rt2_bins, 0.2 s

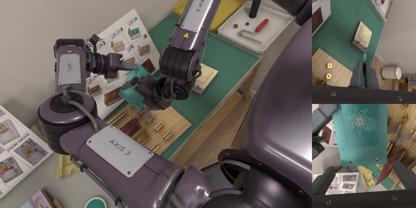R 471 38 238, 71 21 -67, -65 -19 -74, 110. L 572 -50 241, -37 -70 -61, -71 -21 67, 4. Base. Camera 118 250 831, 41 -33 -85, -77 -63 -13

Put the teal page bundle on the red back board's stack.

0 135 130 123 128 126 128 0 128 128 128 128 128 128 254 128 128 128
